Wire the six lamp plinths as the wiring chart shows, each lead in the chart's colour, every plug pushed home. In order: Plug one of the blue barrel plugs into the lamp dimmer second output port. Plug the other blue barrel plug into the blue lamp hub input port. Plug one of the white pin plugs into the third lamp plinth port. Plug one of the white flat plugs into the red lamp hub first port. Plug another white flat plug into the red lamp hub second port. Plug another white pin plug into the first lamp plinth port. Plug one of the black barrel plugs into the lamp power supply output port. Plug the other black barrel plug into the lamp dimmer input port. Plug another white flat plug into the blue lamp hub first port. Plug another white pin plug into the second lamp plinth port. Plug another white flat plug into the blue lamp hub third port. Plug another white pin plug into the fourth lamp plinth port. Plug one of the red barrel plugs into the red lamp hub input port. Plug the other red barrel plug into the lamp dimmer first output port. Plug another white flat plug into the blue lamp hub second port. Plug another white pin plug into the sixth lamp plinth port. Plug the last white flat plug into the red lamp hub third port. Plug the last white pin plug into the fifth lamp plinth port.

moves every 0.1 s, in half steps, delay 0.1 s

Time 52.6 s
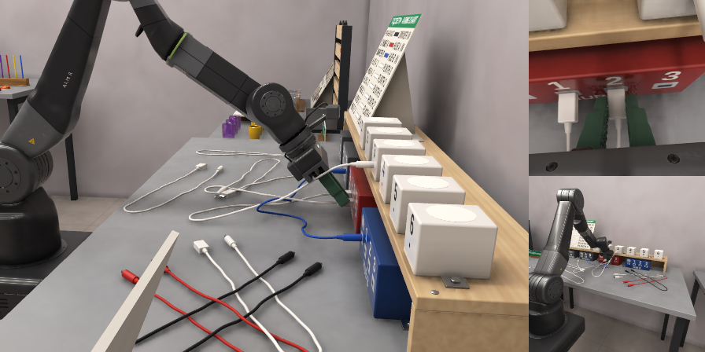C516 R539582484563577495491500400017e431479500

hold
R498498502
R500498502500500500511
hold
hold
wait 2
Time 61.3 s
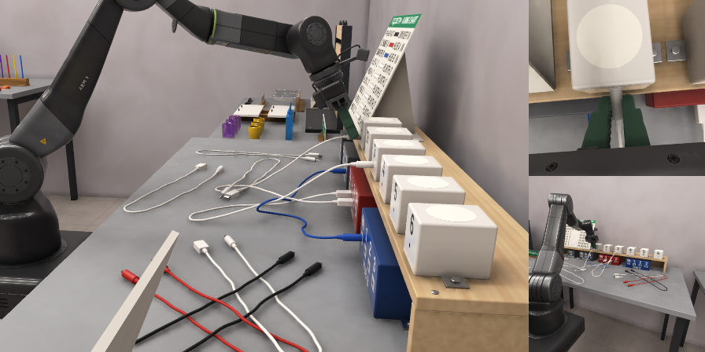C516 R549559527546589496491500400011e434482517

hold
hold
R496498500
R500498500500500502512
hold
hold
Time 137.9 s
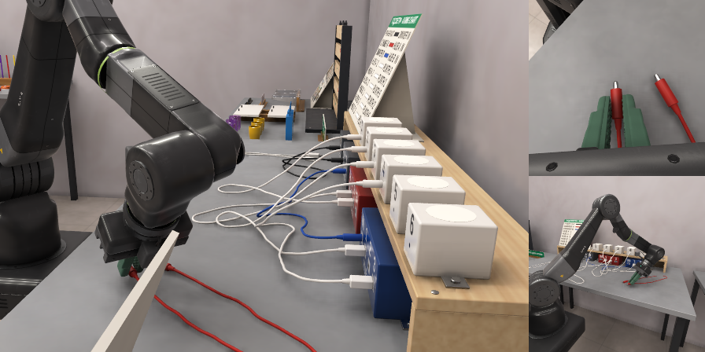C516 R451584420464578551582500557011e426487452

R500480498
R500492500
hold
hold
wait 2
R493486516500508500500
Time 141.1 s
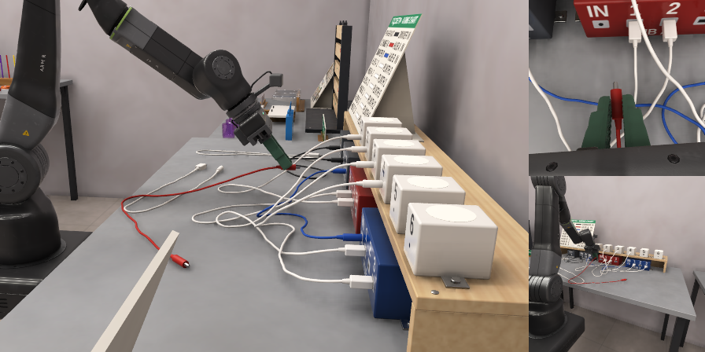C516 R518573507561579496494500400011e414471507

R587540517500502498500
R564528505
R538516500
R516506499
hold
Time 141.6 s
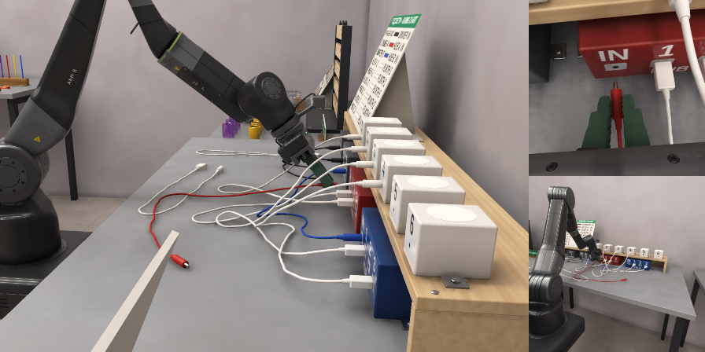C516 R535582509562579495492500400011e428478510

hold
hold
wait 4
R506498496500500498500
R514498495
R516498497
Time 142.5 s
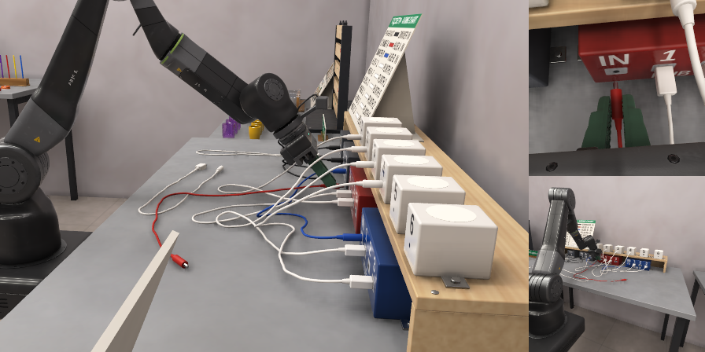C516 R537582509562578495492500400011e430479510

R514496499500502500500
R512498499
R516498497500500498500
R520498497
R520498497
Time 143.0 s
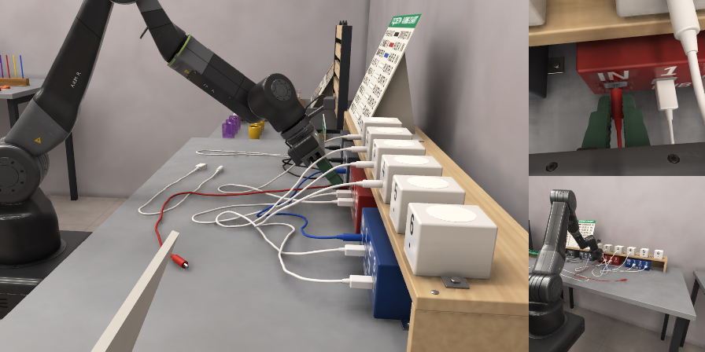C516 R540582509562579494491500400011e432480510

R518496499
R512496499
R500496500
R492496500
hold
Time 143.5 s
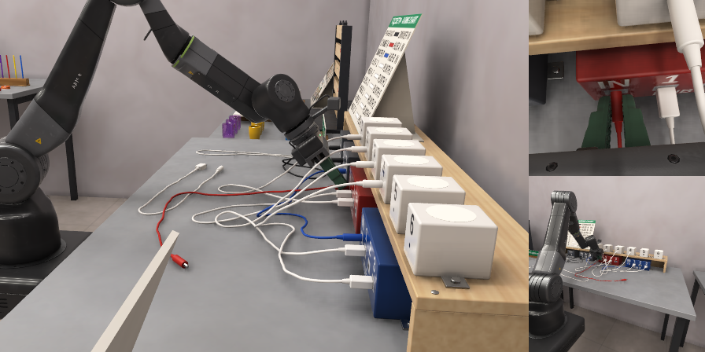C516 R542582508562578494491500400011e432480510

R492496500
hold
hold
R496498500
R500498500500500502512
hold
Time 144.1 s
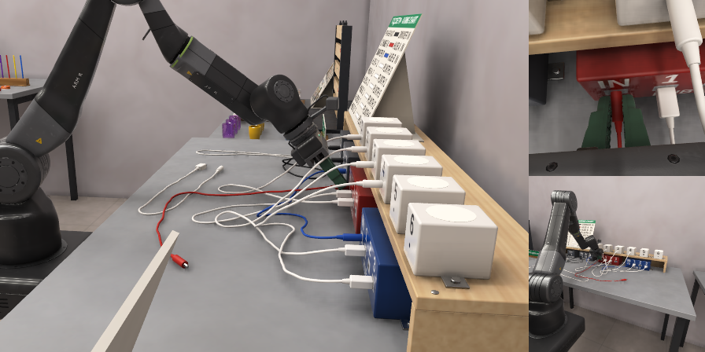C516 R542582508563578494491500400011e432480510

hold
hold
hold
hold
R496496500
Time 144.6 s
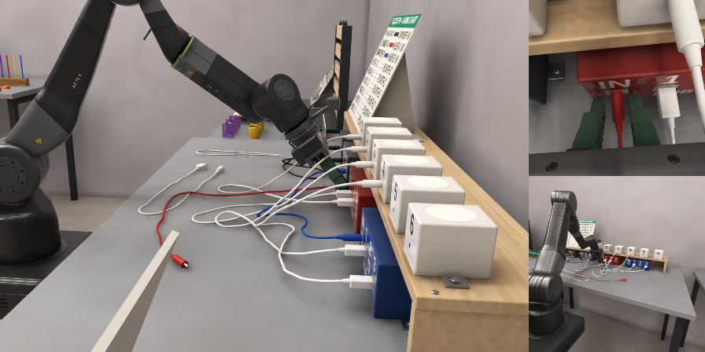C516 R542582509562578494491500400023e432480510

R484480499
R470460498
R460434492500504500500
R455416480500508502500
R448416461500512502500
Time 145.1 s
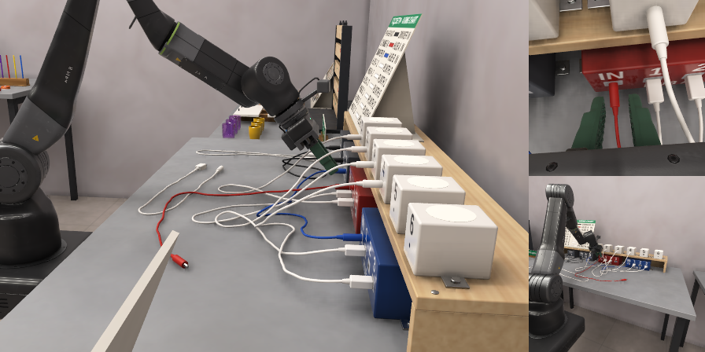C516 R534568507562578492488500401023e420473508

R441426443502518504500
R430452426502524506500
R418480414502526508500
R415494409502528508500
R413498409502530508500
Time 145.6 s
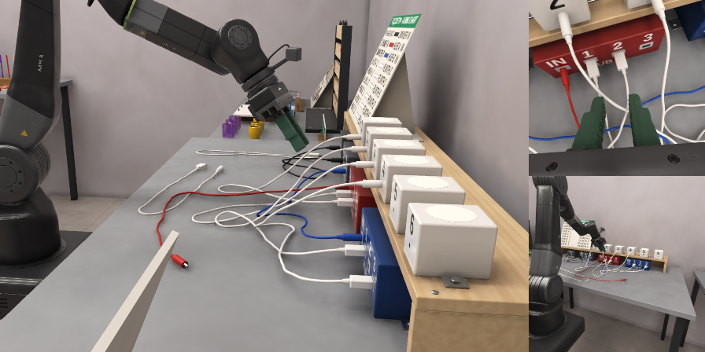C516 R511557484554582480464500407023e401466501

R413500409502530508500
R413502409502528506500
R413502409504528506500
R413500411504530506500
R415502411504530508500
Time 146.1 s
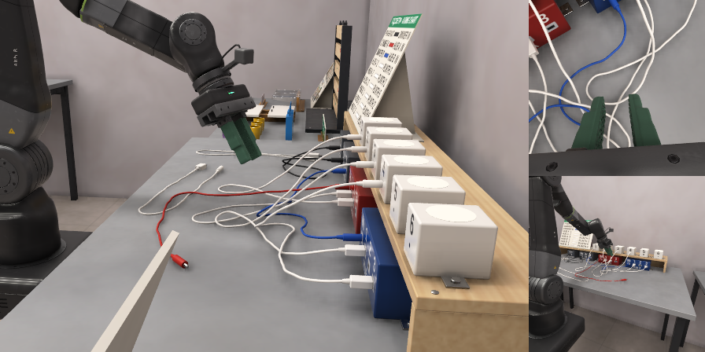C516 R489557462543585471443501418023e386463497

R415504411504530508500
R416516414504528506500
R420532420504526504500
R437556435502522504500
R454574454502516504500
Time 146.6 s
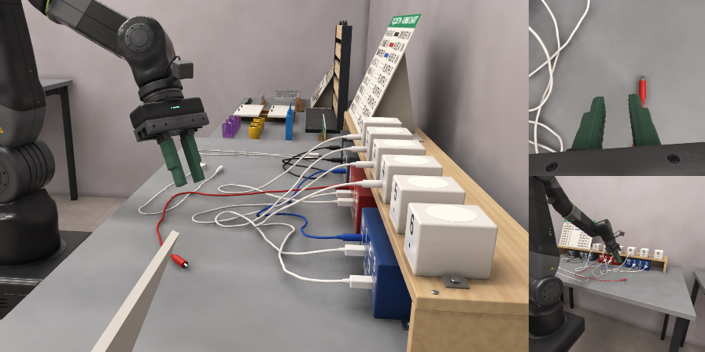C516 R468565440531588465425501434023e381463496

R473568473500510504500
R489546487
R496524498500502500500
hold
R498500500
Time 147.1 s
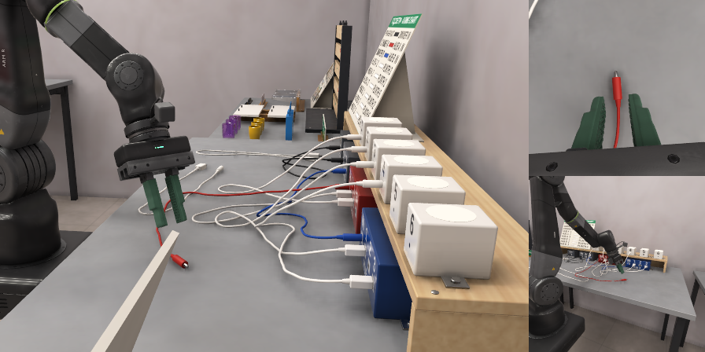C516 R464576437528589465422500438023e388464493

hold
R500502498
R506518492
R511536487
R513546485
R513546487
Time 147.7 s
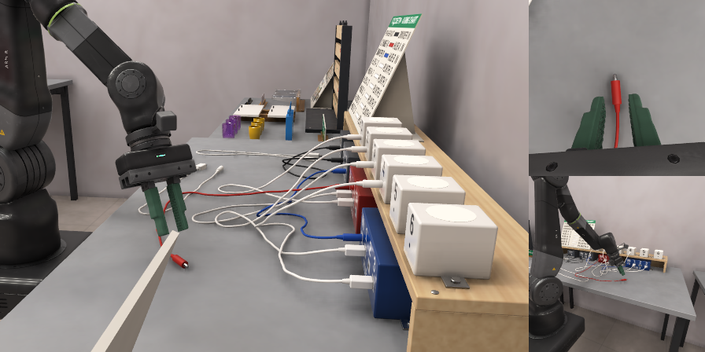C516 R466581434528589464422500438023e396465490

R508540492
R502530496
R500514500
hold
R498500502
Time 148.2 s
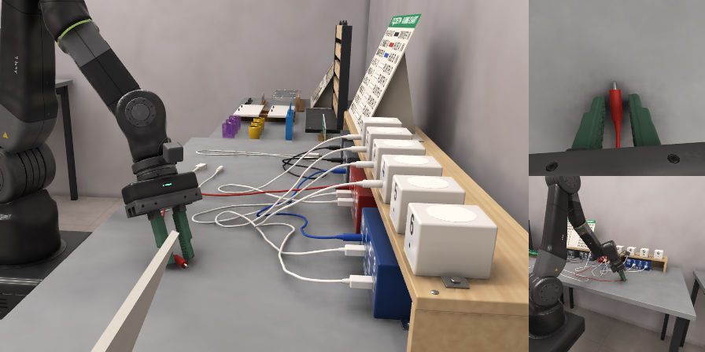C516 R467589433528589465422500438023e403467486

R498500500500500500485
hold
hold
hold
hold
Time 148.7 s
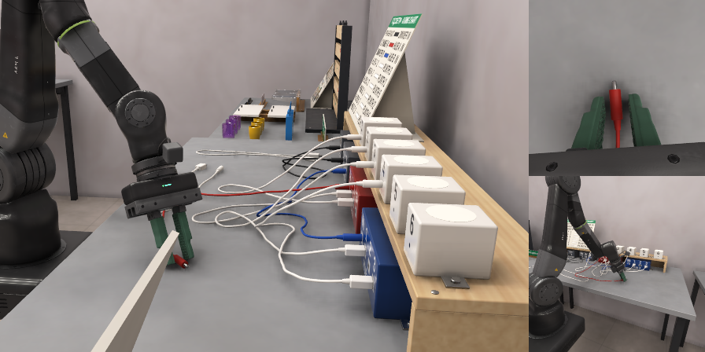C516 R467589433528589465422500438011e403467486

hold
R500496502
R498480502500500500497
R496464504500500500497
R496460506500500500497
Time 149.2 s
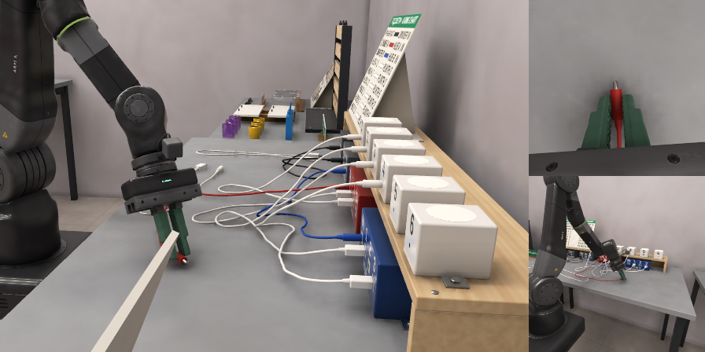C516 R467585433528589465422500438011e399466488

R494464506500500500504
R496478504
hold
hold
hold
hold
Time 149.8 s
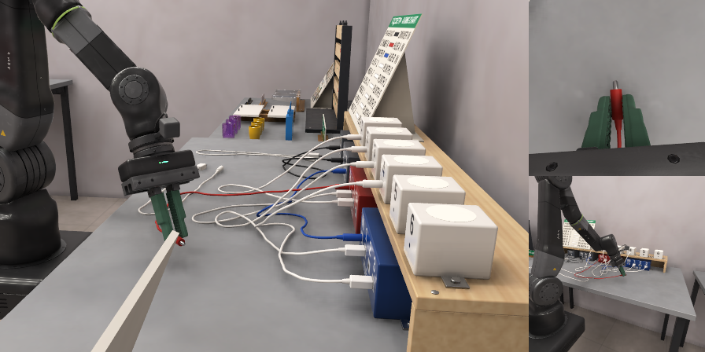C516 R466581434528589465422500438011e394465490

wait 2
R505480512500498500500
R511458527500496500500
R519440549500490500500
R528432570500484500500
R535446592500482500500
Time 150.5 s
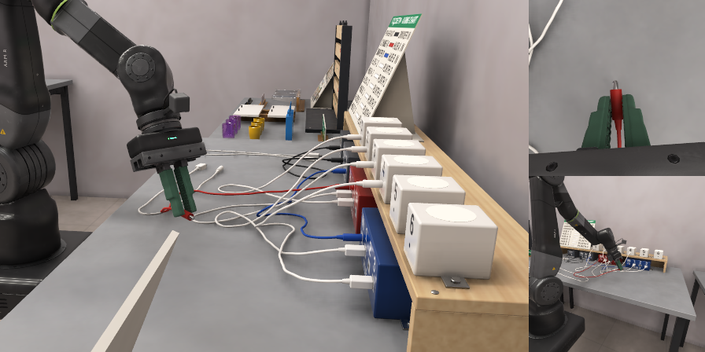C516 R471569444531589466426500432011e385463495

R541466606500478500500
R542486612500476500500
R542496614502476500500
R544500616502476500500
R544502616502476500500
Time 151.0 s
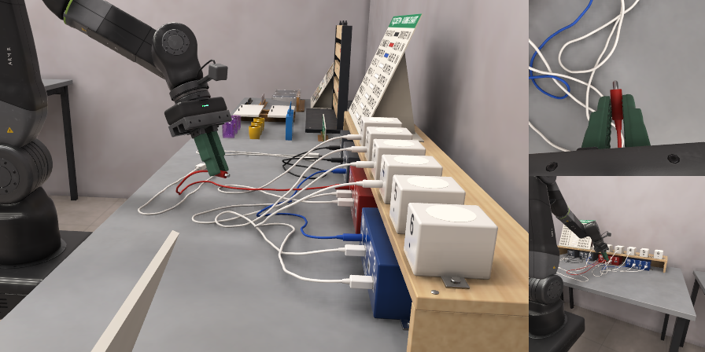C516 R483564474537589473442499418011e384463498

R542502616502474500500
R542502618502474500500
R542502618502476500500
R544502616502476500500
R542500616502476500500
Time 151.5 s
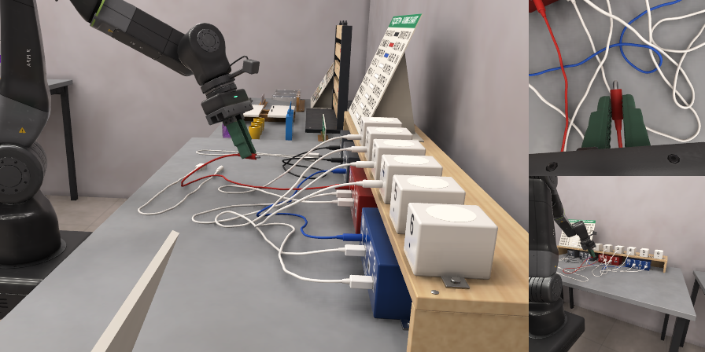C516 R495564507542589482462499407011e393465504

R542500616502476500500
R544502616502474498500
R546508615502476498500
R555520605500478500500
R567532594500480500500
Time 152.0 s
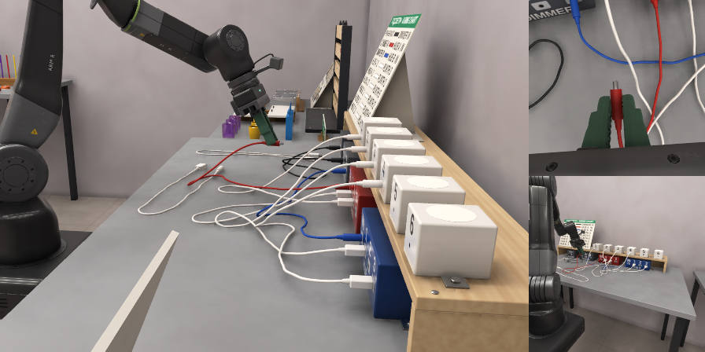C516 R508566538545589492484499401011e406469516

R582544572502484500500
R591550551502490498500
R597552531
R593546519
R574534508
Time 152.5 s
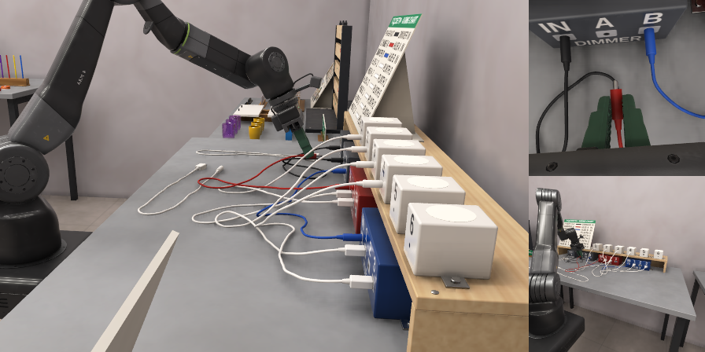C516 R533579552545589496492500400011e429483528

R548522499
R522510497
R506502496
hold
hold
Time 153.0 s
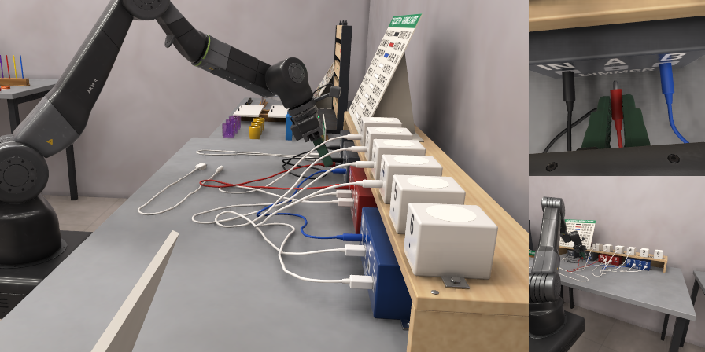C516 R539582552546589496492500400011e435487529

hold
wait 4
R508498496
R518498495500498500500
R520498495
R518498497500500500500
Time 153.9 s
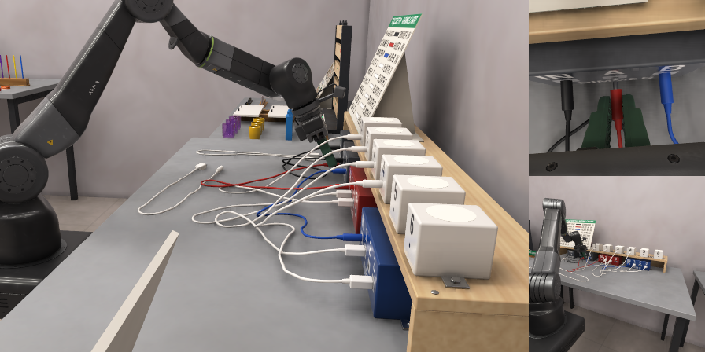C516 R543582551545589497493500400011e437489529

R518496497
R522498497
hold
hold
R502496500
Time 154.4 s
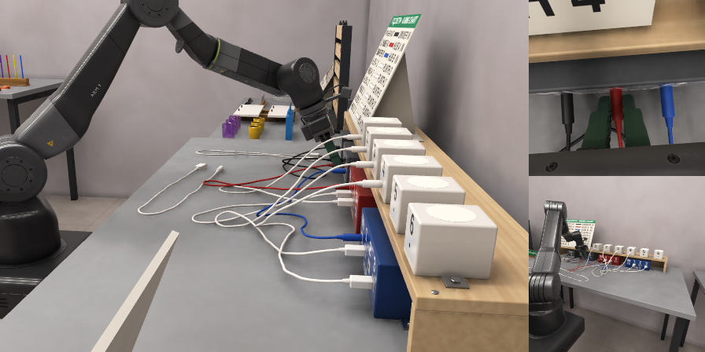C516 R545582551544590496492499400011e439491530

R494496500
R492496500
hold
hold
R498496498
R500498498500500500512
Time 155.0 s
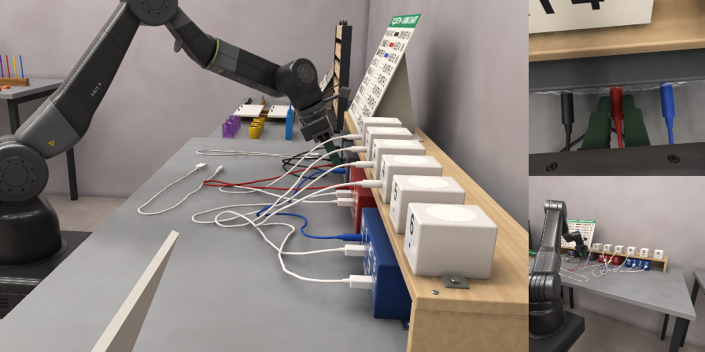C516 R545582551546589496492500400011e439490530

hold
hold
hold
hold
hold
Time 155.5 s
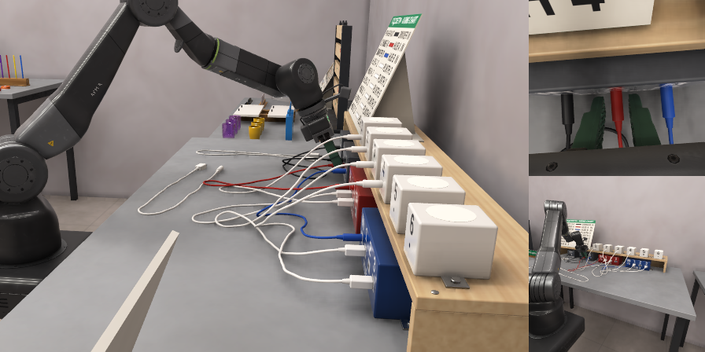C516 R545582551545589496492500400023e439490530

R496494500
R488478499
R476462501500498500500
R456458504500490500500
R433462509500480500500
R411476513500466500500
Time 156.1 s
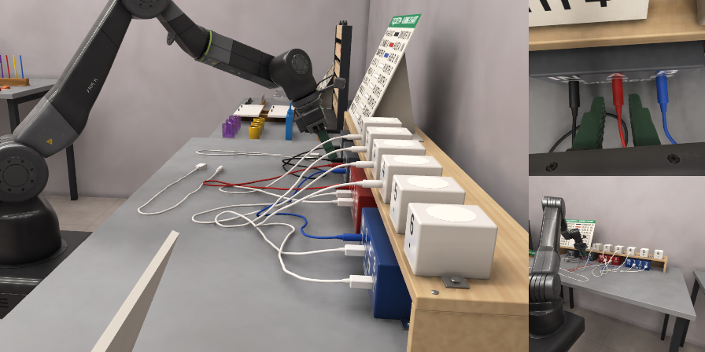C516 R538575552546589499498500400023e429482527

R395492517500456500500
R387498518500450502500
R383498518500450502503
R383498518500450500500
R381498518502448502500
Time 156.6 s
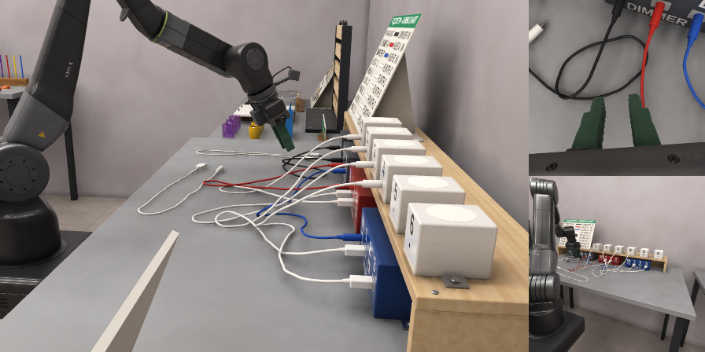C516 R508573557542589518541499409023e408470519

R381498518502448502500
R381498518500450502500
R381498518500450502500
R383498518500450502500
R393500516500454502500
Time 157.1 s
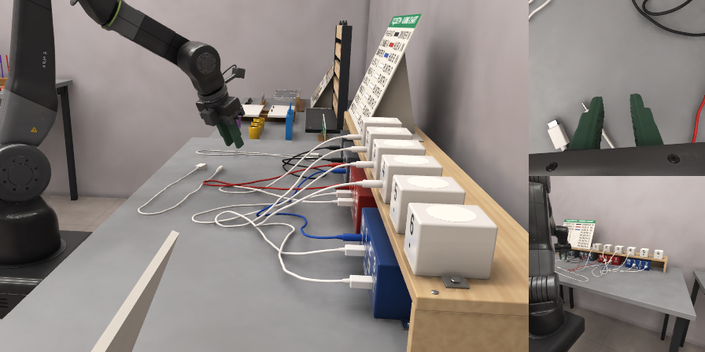C516 R475573563529589536579499438026e390465509

R407502513500460502503
R437510509500472502500
R466518504500484502500
R486514503
R496504502
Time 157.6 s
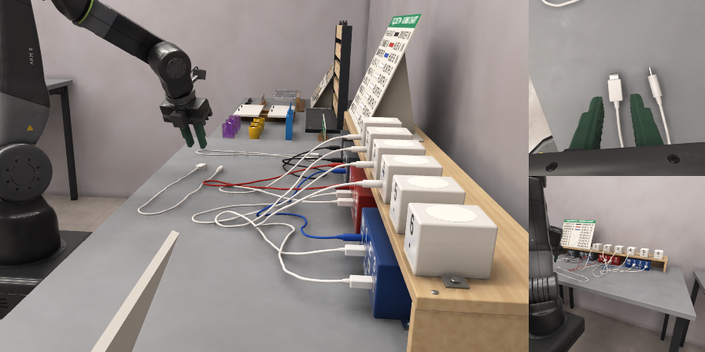C516 R457576565518589541592500462029e384464506

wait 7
R500500500
hold
hold
hold
R504518506
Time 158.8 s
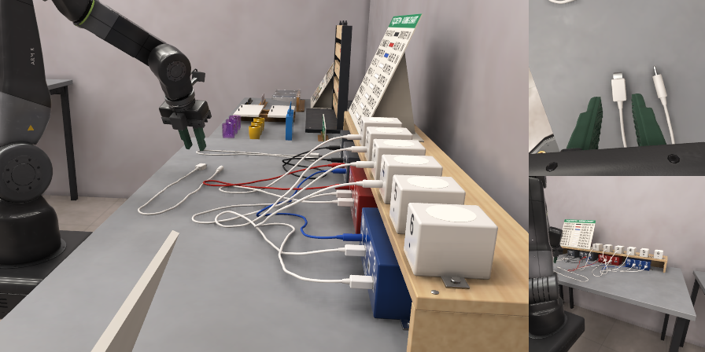C516 R457576566517589541592500462029e385464506

R507538512
R509546515500498500500
R507546514
R506540508
R502528502
